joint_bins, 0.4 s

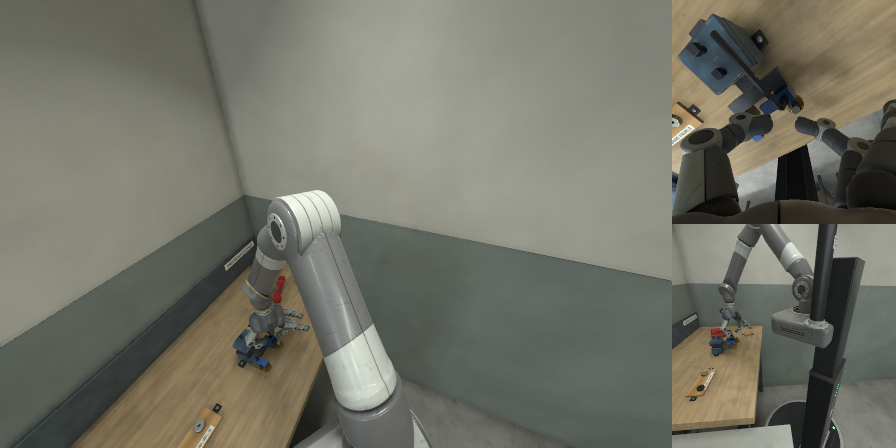R joints -1 36 13 116 -21 34 102, 521 110 124, -2 2 -100, 3 -100 -3, 27, tips 0 -26 158, 30 124 157, 0 24 160, -30 124 157. Torso joints 898. Base. Camera 18 114 936, 73 -39 -56, -47 -88 0

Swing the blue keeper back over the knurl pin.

96 125 101 127 153 127 227 46 128 128 128 128 128 128 128 128 128 128 128 128 128 128 128 128
